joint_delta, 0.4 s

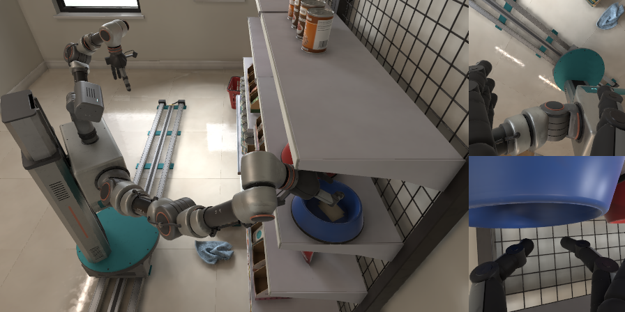R joints -42 115 114 31 -116 84 63, 527 -807 1086, 84 -25 -48, 29 96 0, 33, tips 0 -26 145, 23 103 129, 0 25 147, -23 102 130. L joints 164 56 -116 106 -41 115 -38, 290 300 949, 0 0 -100, 0 -100 0, 126, tips 0 76 145, 23 -74 147, 0 -74 147, -23 -74 147. Torso joints 285. Base. Camera 52 -1088 1633, 40 63 -67, 85 -53 1

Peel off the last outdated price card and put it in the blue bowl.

R502497499506502497501499t500500500i500500500m500500500r500500500 B500500500
